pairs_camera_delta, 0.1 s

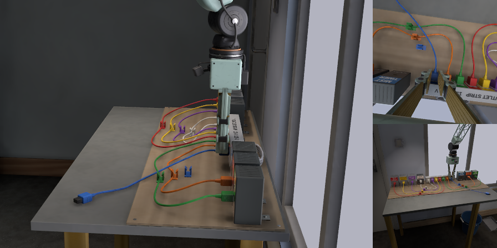R 98 53 1509, -3 96 27, 5 -27 96, 21. Base. Camera 1330, 3 -96 -27

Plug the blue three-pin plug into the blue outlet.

position x=-2 y=+1 z=+0 rotation rx=+0.0 ry=-0.1 rz=+0.5 grip=-21 | base forward=+0 left=+0 turn_left=+0.0
